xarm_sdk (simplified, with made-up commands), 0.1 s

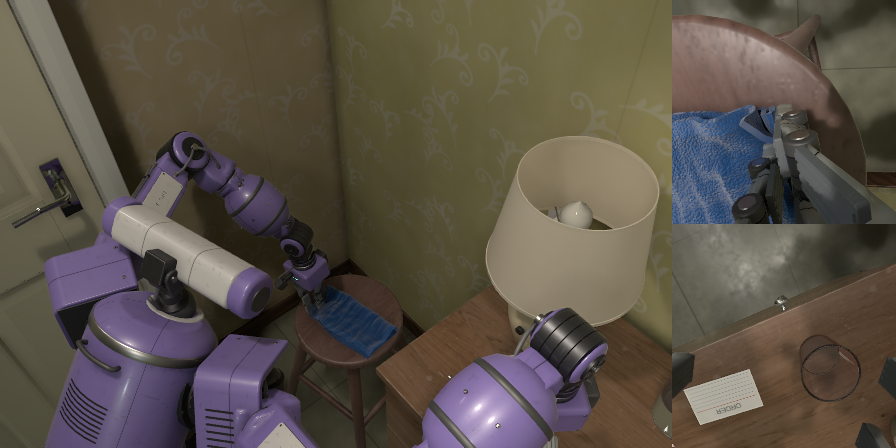R 333 -590 1004, -3 4 -100, 77 64 0, 128. L 610 92 472, 3 -13 -99, 9 99 -12, 2. Camera -132 -687 1947, 50 46 -74, 62 -78 -7
right.set_servo_cartesian([333.1, -590.1, 1003.7, 179.8, -2.8, 129.4])
right.set_gripper_position(850)
left.set_servo_cartesian([609.8, 92.3, 471.7, -172.8, 2.4, 175.0])
left.set_gripper_position(15)

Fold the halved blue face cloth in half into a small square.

right.set_servo_cartesian([333.4, -590.0, 1003.4, 179.8, -2.8, 129.4])
left.set_servo_cartesian([609.0, 88.3, 469.7, -172.8, 2.4, 175.0])
left.set_gripper_position(37)
